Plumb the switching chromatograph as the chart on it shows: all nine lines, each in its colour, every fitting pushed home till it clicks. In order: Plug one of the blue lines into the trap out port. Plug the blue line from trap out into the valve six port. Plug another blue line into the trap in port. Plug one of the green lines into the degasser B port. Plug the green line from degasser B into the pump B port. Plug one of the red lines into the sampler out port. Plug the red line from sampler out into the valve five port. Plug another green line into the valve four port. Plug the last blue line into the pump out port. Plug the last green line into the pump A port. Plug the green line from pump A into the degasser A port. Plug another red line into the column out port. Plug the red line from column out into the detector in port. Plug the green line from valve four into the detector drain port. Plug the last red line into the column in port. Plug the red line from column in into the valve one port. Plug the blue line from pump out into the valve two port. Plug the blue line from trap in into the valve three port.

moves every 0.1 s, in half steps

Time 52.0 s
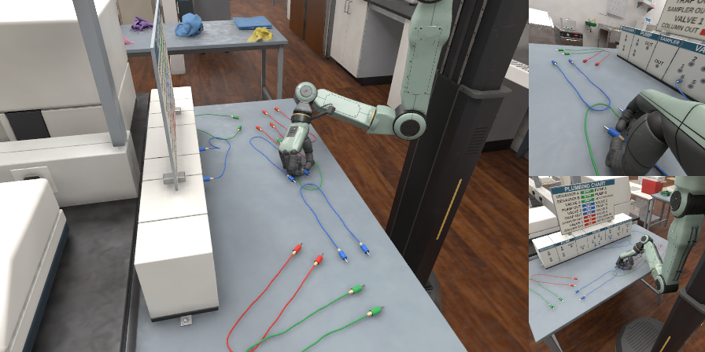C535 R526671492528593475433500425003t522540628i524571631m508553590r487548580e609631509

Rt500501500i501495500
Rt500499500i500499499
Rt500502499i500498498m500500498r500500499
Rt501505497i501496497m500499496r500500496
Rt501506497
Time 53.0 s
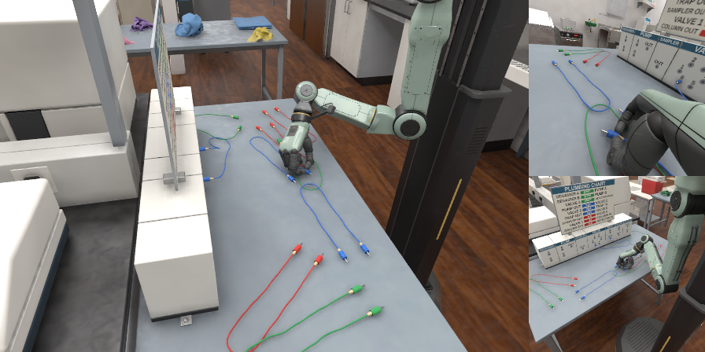C535 R526669492528593475433500425000t522542628i525567631m508552582r487548573e609631509

R498468500500502500500m500500496r500501497
R494456501502506498500t501508497m500500496r500501497
R487446504507512495500i501492496m500501497r500501497
R468446511514526490500t501509496i502491495
R451454516521542485500i502490495m500501499r500502499
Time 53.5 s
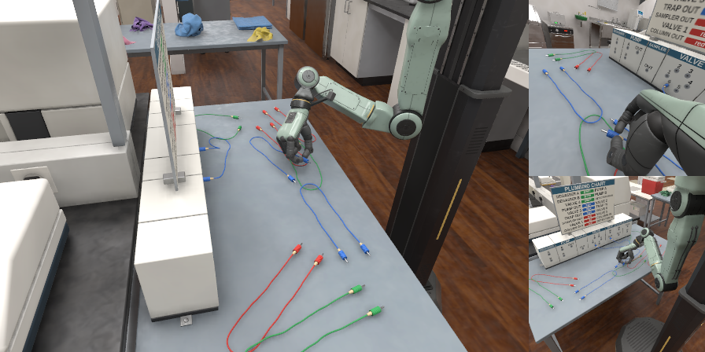C535 R523657493528593477425507434000t522542628i525567631m508553576r487550568e605632511

R440464516523554484500
R436470517523560486500r499501499
R436470517518564489500
R438472518516568493500
R440474518515570496500
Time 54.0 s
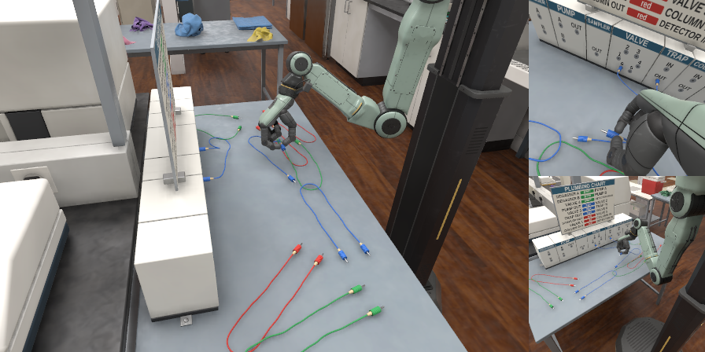C535 R508649498529593478405525481000t522542628i525567631m508554576r486551567e592631513

R440476518512568500500
R440478518510568504500
R440480516507568507500
R438480516507568509500
R438482516506570511500
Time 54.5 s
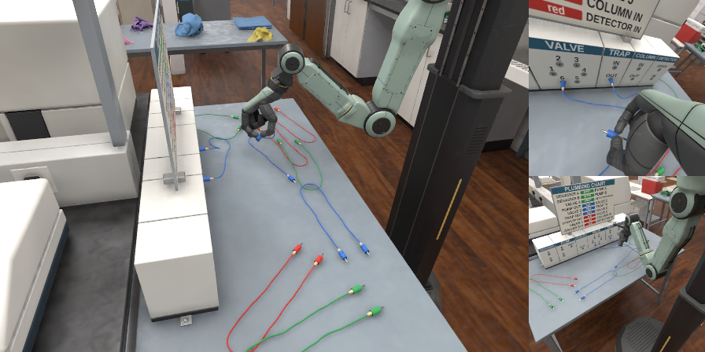C535 R490643502511595472414523545000t522542628i525567631m508554576r486551567e582630511

R438484516505568515500
R436486515507568517500
R436486515509566520500
R439488514509564520500
R441494512508558522500
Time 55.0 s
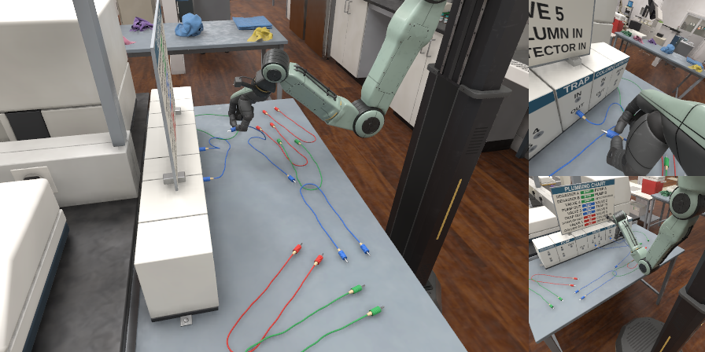C535 R470638508477596482462508592000t522542628i525567631m508554576r486551567e570627506

R444500508511550520500
R449516501508532514500
R454528496505516507500
R466526496
R480516497
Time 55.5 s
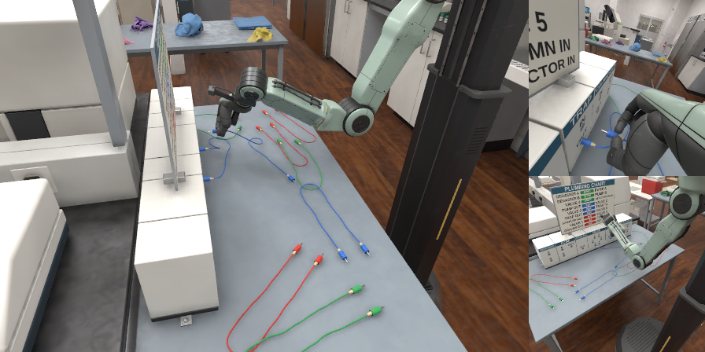C535 R457641509464593495487500599000t522542628i525567631m508554576r486551567e561624502

R492508497
hold
hold
hold
hold
hold
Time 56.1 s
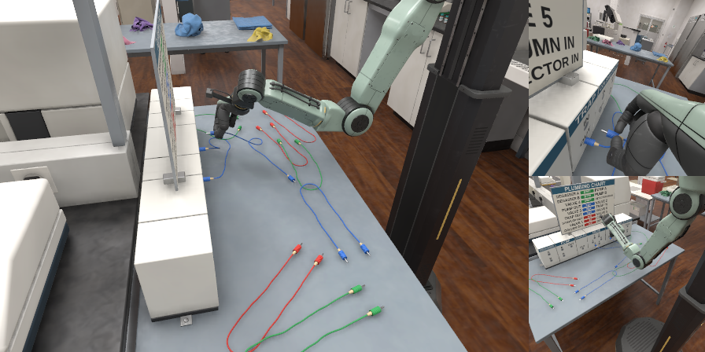C535 R455643508464593495487500599000t522542628i525567631m508554576r486551567e561623501

R494500499500498500500
R486500498500496500500
R478500496500494500500
R472500495500494500500
R476498496500496500500
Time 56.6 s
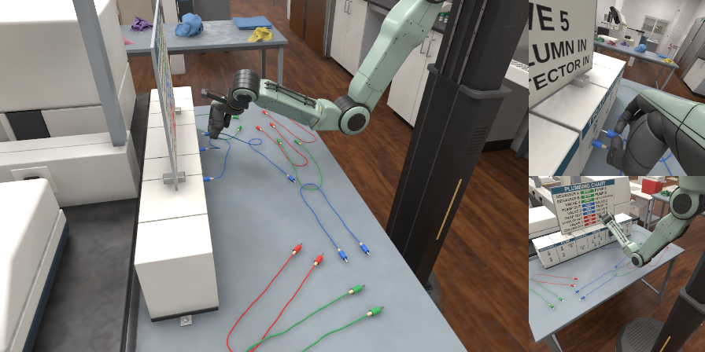C535 R450643507464593494483500598000t522542628i525567631m508554576r486551567e558622501

R482498497
R486498498
R490500498
R492500499
hold
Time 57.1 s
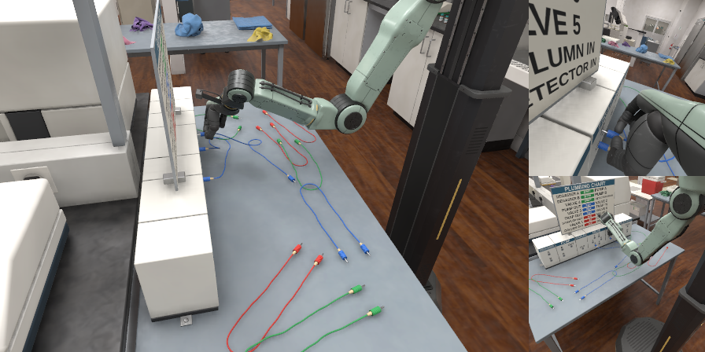C535 R447643506464593494482500598000t522542628i525567631m508554576r486551567e555621501

hold
hold
R498500500500496500500t503512495i502488493r500500501
R496500499500492500500t504519490i504482488m500500501
R492500499t505522487i505479485
R488498498t504523487i505478485
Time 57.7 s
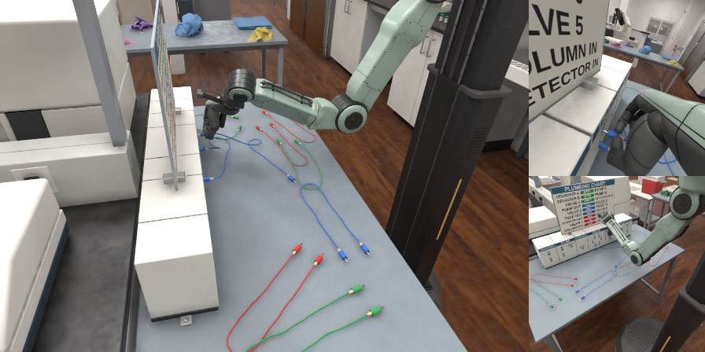C535 R447643506464593493479500598000t522542628i524567631m508554576r486551568e556621501

R483498495m500500499
R479498492
R477498492t505523487
R475498492
hold
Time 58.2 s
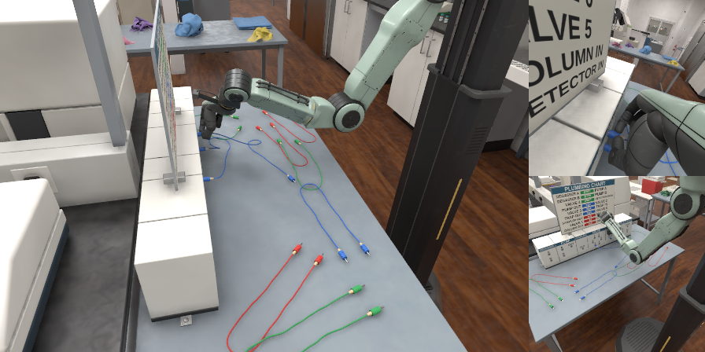C535 R444643506464593493479500598000t520543628i524567632m508554576r486551568e553619500

R485498493500498502500
hold
hold
Rt503512494i503487493
Rt499500500i500499500
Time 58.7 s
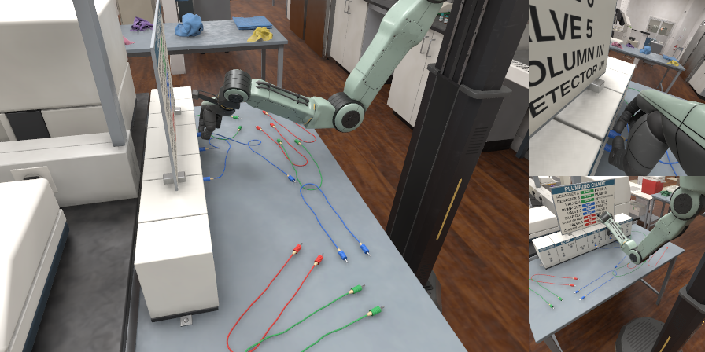C535 R443643506464593493479500598000t519543628i526568632m508554576r486551568e553620500

R487498494t500499500i499500500
Ri498501499
R498502500t501499500
R500500500t501498500i500501500
Rt500494500i499505500m500500501
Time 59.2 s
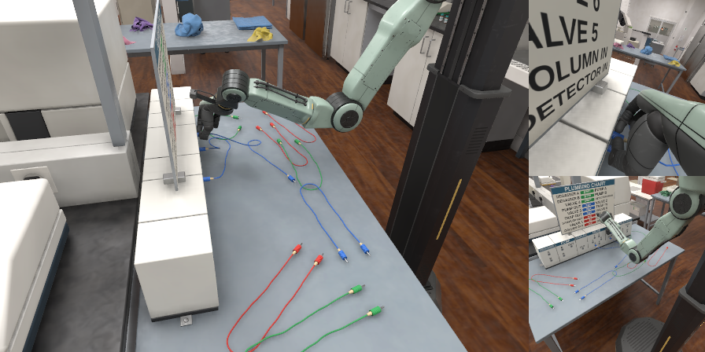C535 R442642505464593492478500598001t520541628i524570632m508554576r486551568e552619500

Rt501494500i499508499m500499506r500498505
Rt502497500i499508498m500499507r500499506
Rt502500500m500500507r501499506
R502500500i500500499m499500507r501499506
R504500501i500498500m499500506r501499505
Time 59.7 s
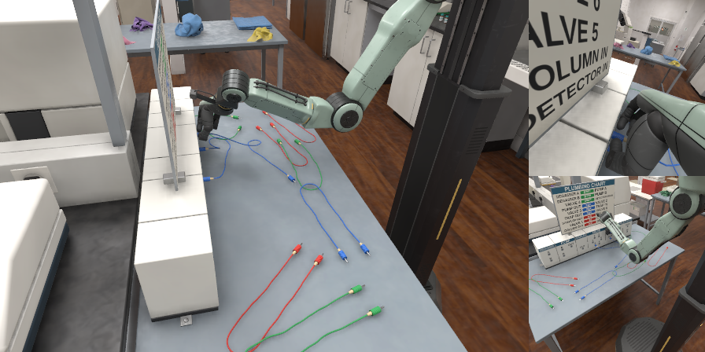C535 R442643505464593492478500598009t522537628i523578630m508553584r487550575e552619500

R508500501i500497501m500500505r500499504
R510498502
R512490502
R518476503r500500501
R530464503500498498500t501499501i500501500
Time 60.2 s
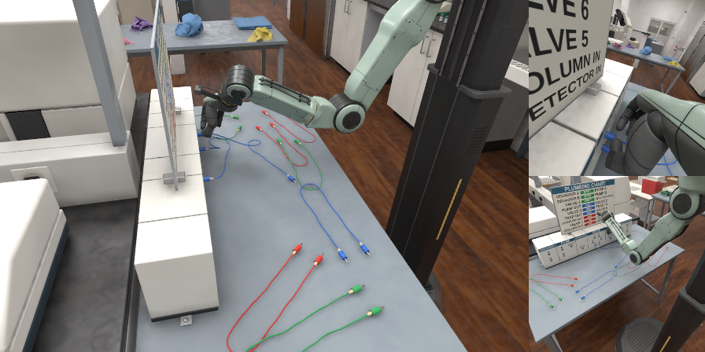C535 R446639506464593492478500598007t522538628i524575631m508553589r487549579e554620500

R541454499500494498500
R548460482499482496500
R551476452498464489500
R551494428500448486500
R550504411500436486500
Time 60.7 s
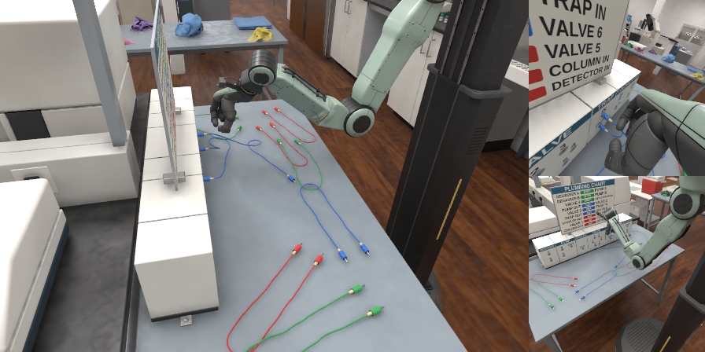C535 R458632496473595484454502589008t522537629i524576631m508553589r487549580e562624501

R553510406502432486500
R555510406504430487500
R557510406504428489500
R559512409504428489500
R559512409506428491500
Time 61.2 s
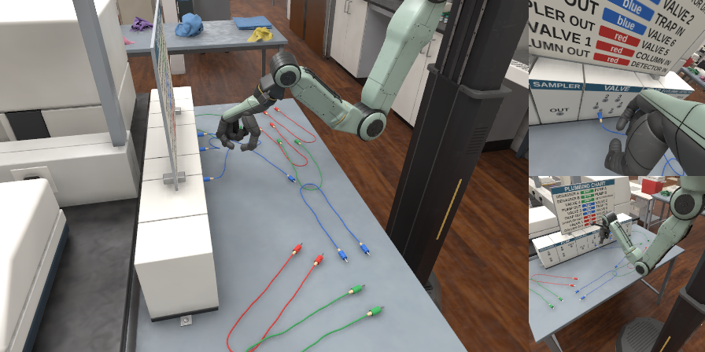C535 R476635468500598480407507537008t522537629i524576631m508553589r487549580e571627500

R557514408505430493500
R555514408505430495500
R555514408505428495500
R553514408503428494500
R551514407503428496500
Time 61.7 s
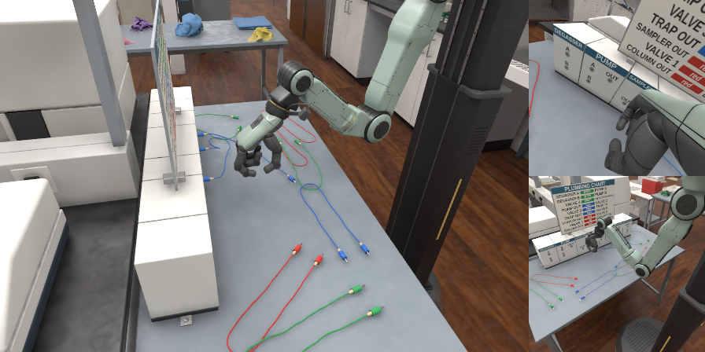C535 R492639444514599491405511472008t522537629i524576631m508553589r487549580e574627498

R547514407502430498500
R545516402500430498500
R546516400500428498500
R544518398498428498500
R543518396499430496500
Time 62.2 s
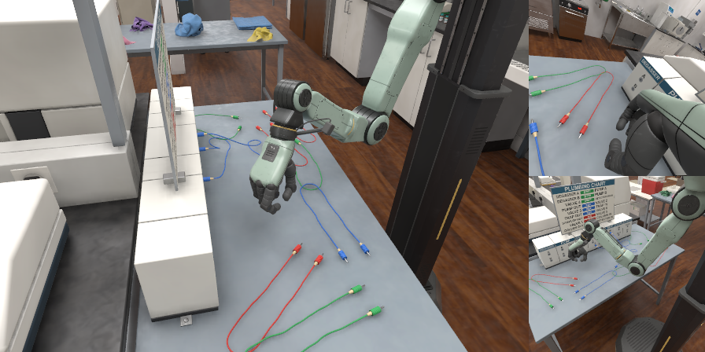C535 R505644418517598505443514419008t522537629i524576631m508553589r487549580e569625490

R543518392497430493500
R543518392495432493500
R542518398493436491500
R541518404492440488500
R543516416492446486500
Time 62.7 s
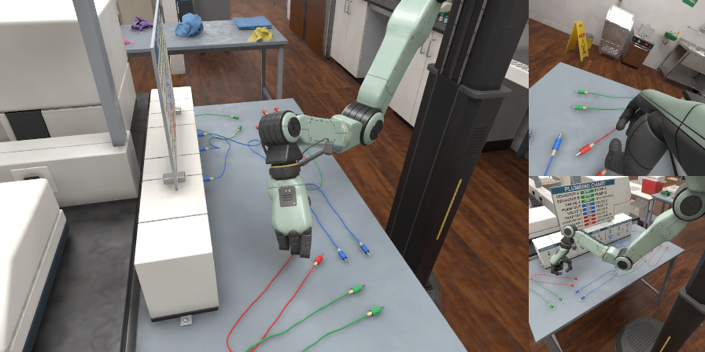C535 R515648393519597513496513401008t522537629i524576631m508553589r487549580e559615473

R543516426493452484500
R544516435493458484500
R546516445493462484500
R544516455493466483500
R543520461495470483500
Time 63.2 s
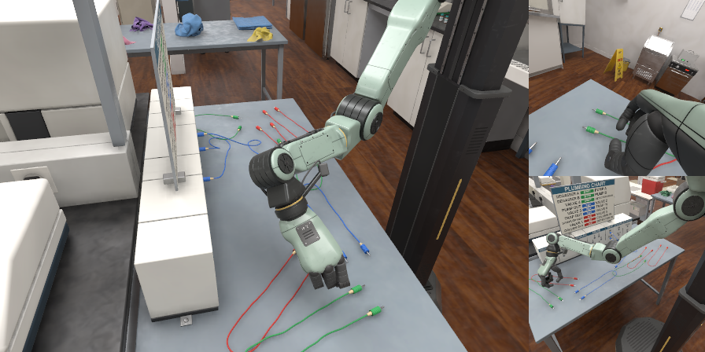C535 R529653376529594517539505408008t522537629i524576631m508553589r487549580e553603458

R538532468494476487500
R530540479495482491500
R514534492497492493500
R504520499
R500508500
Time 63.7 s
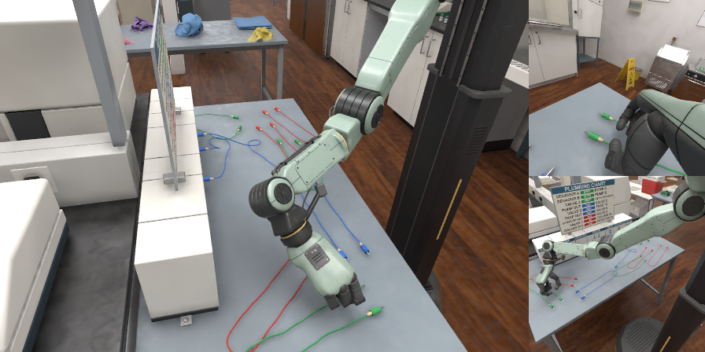C535 R534661372533593519549500413008t522537629i524576631m508553589r487549580e550595451

R500502500500500502500
hold
hold
R511504508500504500500
R524508514500508500500
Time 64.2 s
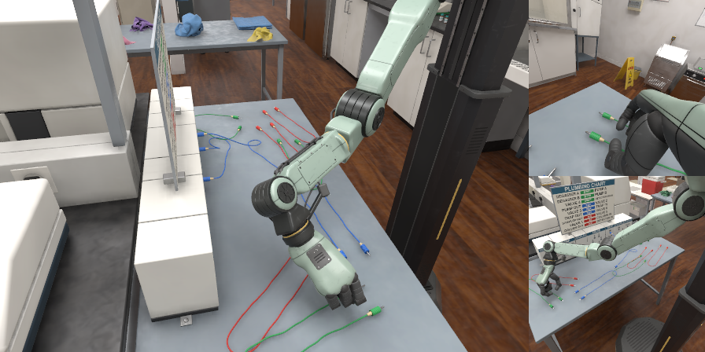C535 R536662373533593518548500412008t522537629i524576631m508553589r487549580e551597452

R537518521500510498500
R541528519500510498500
R532538516
R515540509500502500500
R504530503
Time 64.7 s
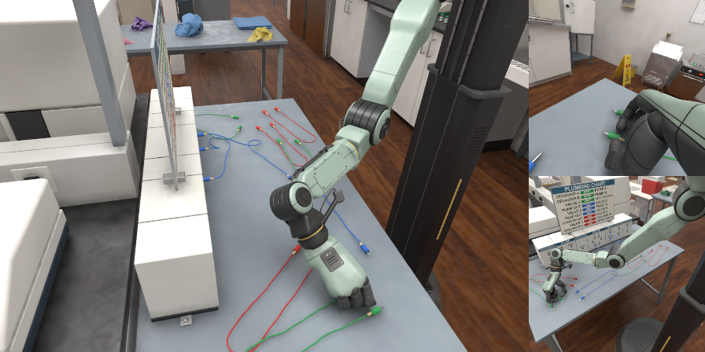C535 R543670377534593516543500409008t522537629i524576631m508553589r487549580e559607460

R500516500t500502500i500498500
R500506500t500505500i501494500
R502508500t499504500
Ri500495500
R500506500i500495500
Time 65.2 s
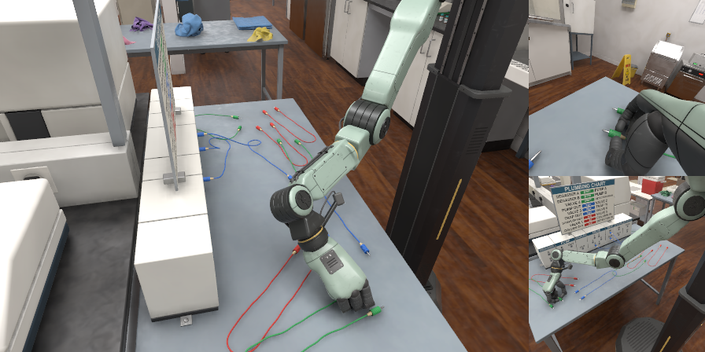C535 R543671376534593516542500409002t523541628i524570631m508553589r487549580e559607460

Rt499497500i500499500
Rt499500499i500498499m500500499r500500499
Rt500503498i501497498m500500496r500500496
Rt500505498i501495498
R500504502t500506498i501495497m500500496r500500496
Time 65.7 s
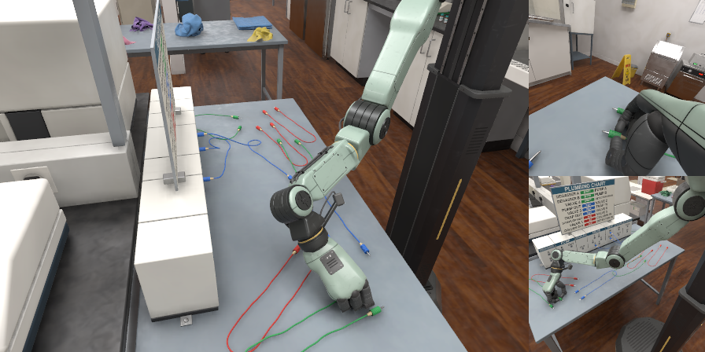C535 R543671376534593516543500409001t523541627i525568630m508553586r487549577e559607460

R500500502t500507498i501494497m500500496r500500497
R500494502m500500496r500500497
R500480500i501494498m500500496r500500497
R498466500t500504499i500496499m500500496r500501497
R496454501504504499500t500503499i500497499r500501497
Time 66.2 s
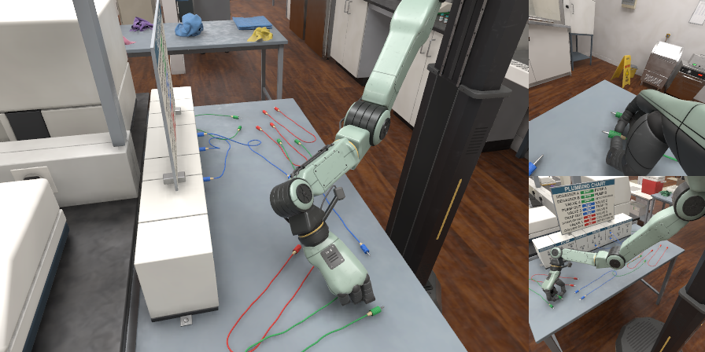C535 R543666376534593516542500409000t522541628i525567630m508553580r487549571e559608460

R493450503509512497500m500500497r500501497
R483458507519528495500m500501497r500501497
R474472512530544493500t501505498i501495498
R468482511534554492500t501506498r500502498
R466488510534558492500t501507497i501494497
